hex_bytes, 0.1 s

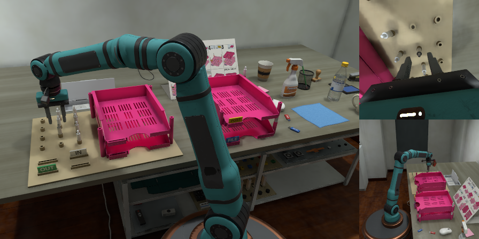R -468 640 1021, 0 100 0, -94 0 -33, 42. Camera 734, 2 52 85, 100 -4 0

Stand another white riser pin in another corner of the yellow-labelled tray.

7FF7FE8368008008009E9
